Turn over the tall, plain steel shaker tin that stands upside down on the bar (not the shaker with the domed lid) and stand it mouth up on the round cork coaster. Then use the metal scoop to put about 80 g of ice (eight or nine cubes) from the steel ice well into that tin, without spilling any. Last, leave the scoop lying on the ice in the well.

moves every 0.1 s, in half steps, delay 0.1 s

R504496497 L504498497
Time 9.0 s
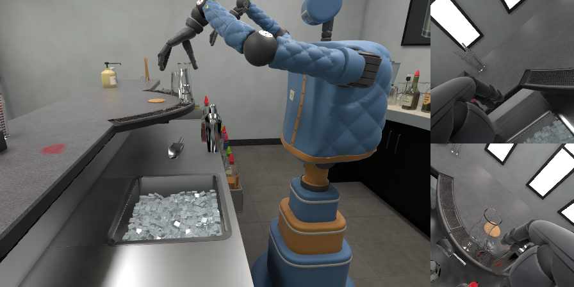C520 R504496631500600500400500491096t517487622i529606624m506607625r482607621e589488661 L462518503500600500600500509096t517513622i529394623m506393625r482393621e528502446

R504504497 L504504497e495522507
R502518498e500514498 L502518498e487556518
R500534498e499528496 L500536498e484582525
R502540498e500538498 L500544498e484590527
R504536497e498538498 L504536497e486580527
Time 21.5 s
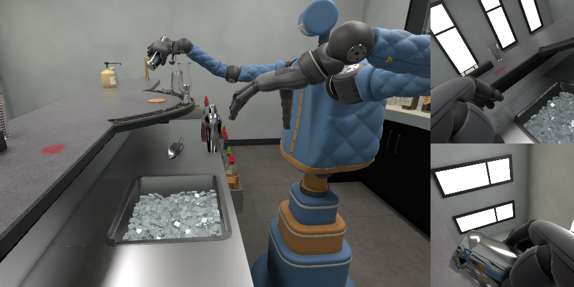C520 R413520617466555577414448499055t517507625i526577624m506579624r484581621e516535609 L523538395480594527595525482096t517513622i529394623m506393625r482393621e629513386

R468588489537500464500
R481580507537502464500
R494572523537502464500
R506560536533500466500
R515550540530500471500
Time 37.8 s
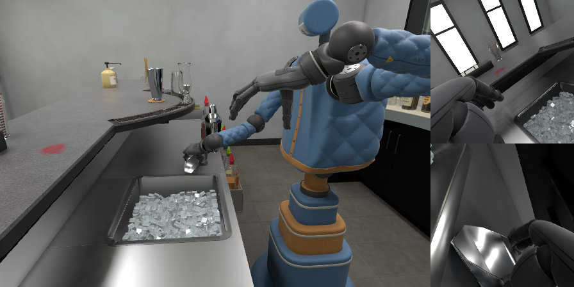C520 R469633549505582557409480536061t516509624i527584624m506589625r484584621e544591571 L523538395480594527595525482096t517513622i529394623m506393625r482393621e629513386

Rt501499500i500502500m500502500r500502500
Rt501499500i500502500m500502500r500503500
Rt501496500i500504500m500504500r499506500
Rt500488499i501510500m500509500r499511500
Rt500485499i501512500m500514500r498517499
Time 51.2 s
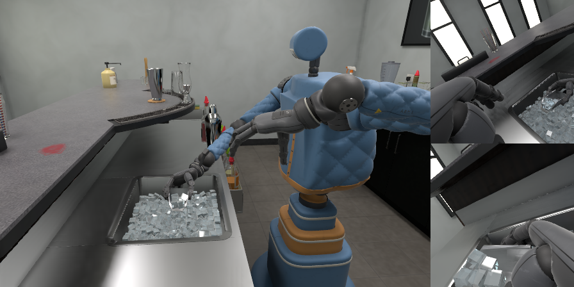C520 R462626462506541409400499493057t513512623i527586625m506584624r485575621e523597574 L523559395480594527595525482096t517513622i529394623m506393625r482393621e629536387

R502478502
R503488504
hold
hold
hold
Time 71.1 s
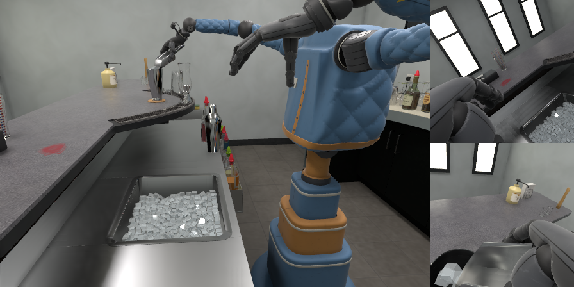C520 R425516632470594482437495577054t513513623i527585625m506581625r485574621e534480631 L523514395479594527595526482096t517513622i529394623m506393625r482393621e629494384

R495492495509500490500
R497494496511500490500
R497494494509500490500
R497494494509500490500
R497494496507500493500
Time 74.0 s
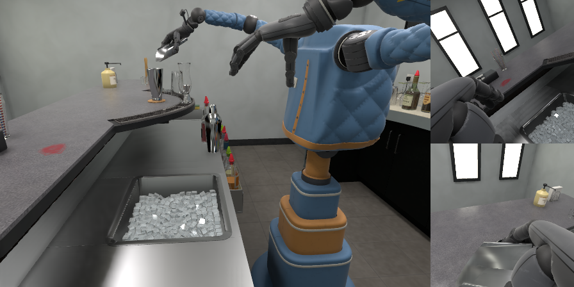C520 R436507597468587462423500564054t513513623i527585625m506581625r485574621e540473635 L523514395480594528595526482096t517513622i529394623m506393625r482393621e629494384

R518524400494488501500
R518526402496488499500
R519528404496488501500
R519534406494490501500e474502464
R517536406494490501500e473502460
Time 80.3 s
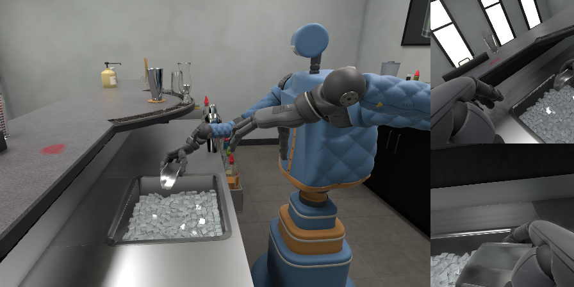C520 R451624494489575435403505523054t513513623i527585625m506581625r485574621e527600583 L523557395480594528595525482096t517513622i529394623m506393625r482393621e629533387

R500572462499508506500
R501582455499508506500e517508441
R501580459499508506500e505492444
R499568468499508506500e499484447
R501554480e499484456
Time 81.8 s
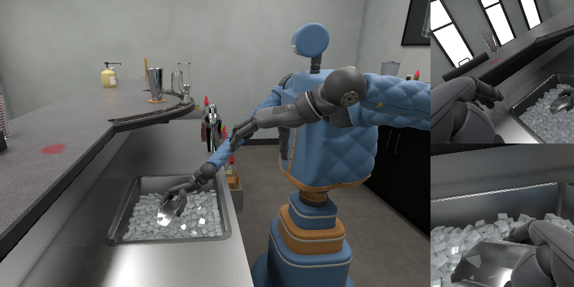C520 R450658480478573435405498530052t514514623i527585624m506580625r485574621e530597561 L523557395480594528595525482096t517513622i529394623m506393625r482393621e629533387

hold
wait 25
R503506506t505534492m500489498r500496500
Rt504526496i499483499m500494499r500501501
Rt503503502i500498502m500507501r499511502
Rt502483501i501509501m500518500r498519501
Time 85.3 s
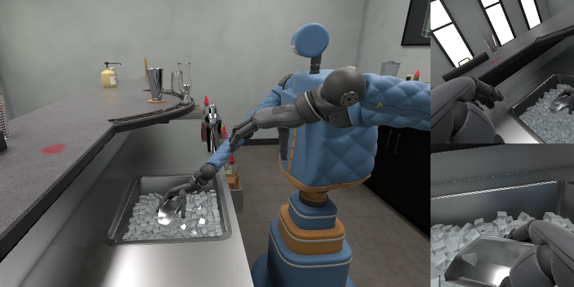C520 R450659480478574436405498530095t517490623i529603624m506600625r482603620e530597560 L523557395480594528595525482096t517513622i529394623m506393625r482393621e629533387

Rt499510502i500495501m500497500r501491501
Rt500513503i499493502m500496500r501490501
Rt500509502m500498500
R502496502i500498500m500499500r500496500
Rt500501500e495492495
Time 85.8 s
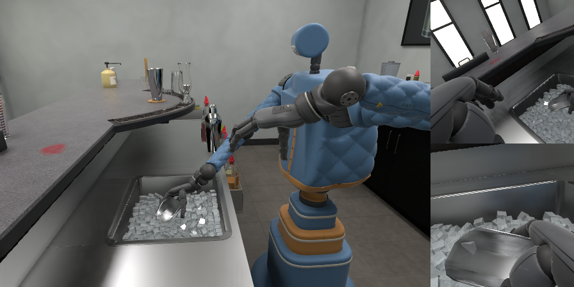C520 R450659480479574436405499530082t517499625i528597626m506597624r483594621e530597560 L523557395480594528595525482096t517513622i529394623m506393625r482393621e629533387

Rt500499499i500501499
hold
Rr500499500
R503494504t500497500m500501500r500505500
R503490504t500496500i500501500m500503500r499508500
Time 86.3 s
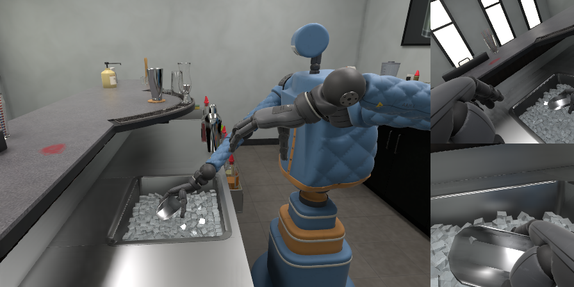C520 R450659480479574436405499530084t517497624i528598625m506597624r483594621e529596561 L523557395480594528595525482096t517513622i529394623m506393625r482393621e629533387

R503480506
R506470509t500498500i500501500r500503500
R506458513e478490538
R507446515r500499500e471480543
R509432515e473476545
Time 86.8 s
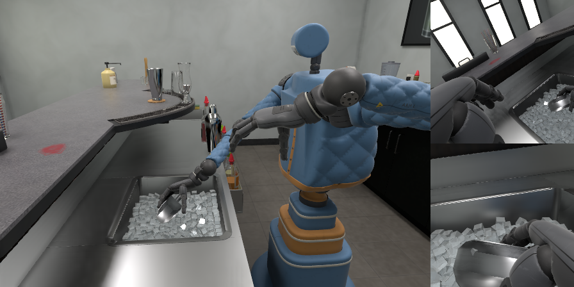C520 R451650483478574436405499531090t517494624i528599625m506600624r483600621e524594570 L523557395480594528595525482096t517513622i529394623m506393625r482393621e629533387

R512420512e477476542
R511408508e476472536
R513402508e473464533
R515398506e470452527
R515396506e473450523
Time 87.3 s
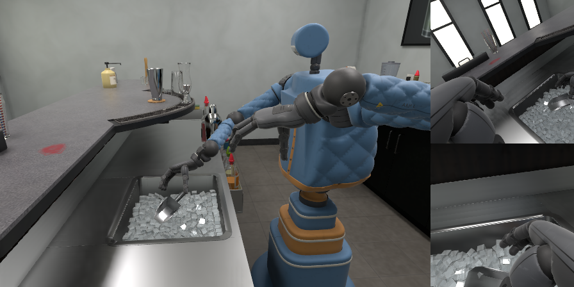C520 R454626485478574436405499531090t517494624i528599625m506600624r483600621e517585581 L523557395480594528595525482096t517513622i529394623m506393625r482393621e629533387

R513404506e478456516
R513416506e484464511
R509436505e489472506
R507458503
R504478501
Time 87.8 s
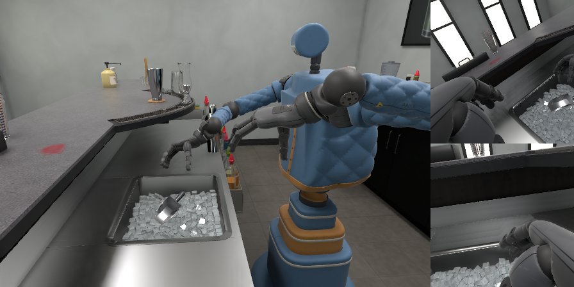C520 R457606486478574436405499531090t517494624i528599625m506600624r483600621e513576584 L523557395480594528595525482096t517513622i529394623m506393625r482393621e629533387

hold
hold
hold
hold
hold
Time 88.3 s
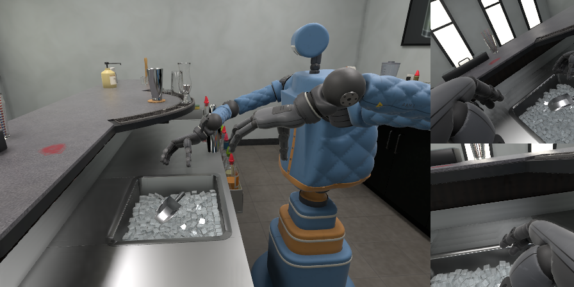C520 R457605486479574436405499530090t517494624i528599625m506600624r483600621e513576584 L523557395480594528595525482096t517513622i529394623m506393625r482393621e629533387

hold
hold
hold
hold
hold
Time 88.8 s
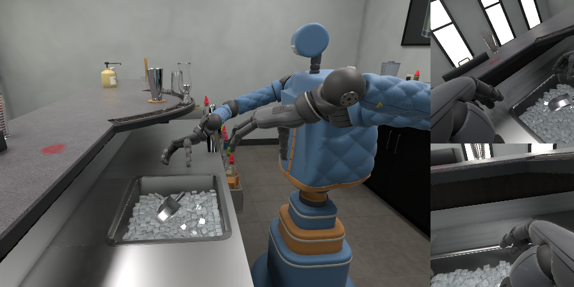C520 R457606486479574436405499530090t517494624i528599625m506600624r483600621e513576584 L523557395480594528595525482096t517513622i529394623m506393625r482393621e629533387

hold
hold
hold
hold
hold
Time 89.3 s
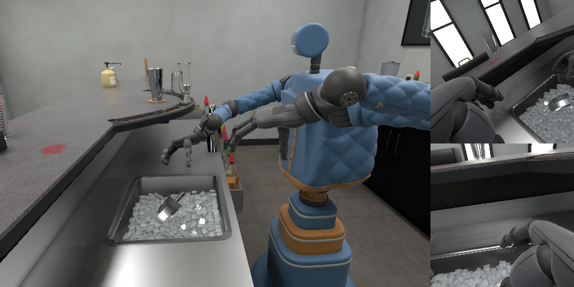C520 R457606486479574436405499530090t517494624i528599625m506600624r483600621e513576584 L523557395480594528595525482096t517513622i529394623m506393625r482393621e629533387

hold
hold
hold
hold
hold
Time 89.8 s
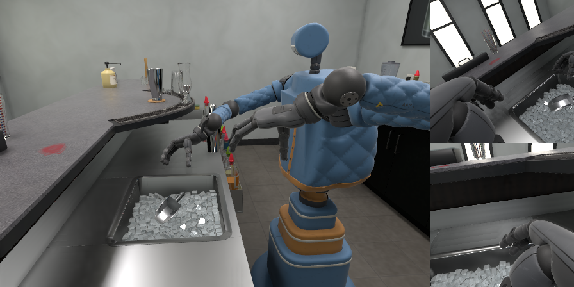C520 R457606486479574436405499530090t517494624i528599625m506600624r483600621e513576584 L523557395480594528595525482096t517513622i529394623m506393625r482393621e629533387

done
